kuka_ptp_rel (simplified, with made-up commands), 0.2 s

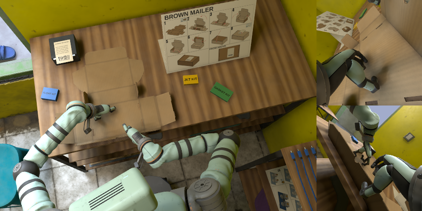R joints 44 43 -74 135 15 -86 98, 371 -27 65, 35 18 -92, 81 43 39, 32, tips 12 9 91, 13 70 92, 5 36 62. L joints 47 36 -48 89 86 -68 -5, 491 70 1, 0 1 -100, -35 94 1, 32, tips 13 -9 91, 13 -70 91, 5 -37 62. Torso joints 262. Base. Camera 76 -74 1296, 31 -7 -95, -19 -98 2

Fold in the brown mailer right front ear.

R: PTP_REL {A1 -2.99, A2 9.34, A3 -2.13, A4 3.65, A5 -11.48, A6 7.26, A7 3.24}
R: GRIP(31.8)
L: PTP_REL {A1 0.00, A2 0.07, A3 0.04, A4 0.10, A5 0.03, A6 -0.03, A7 0.04}
L: GRIP(37.5)
L: SET_index({index_x 1.1, index_y -0.6, index_z -0.5})
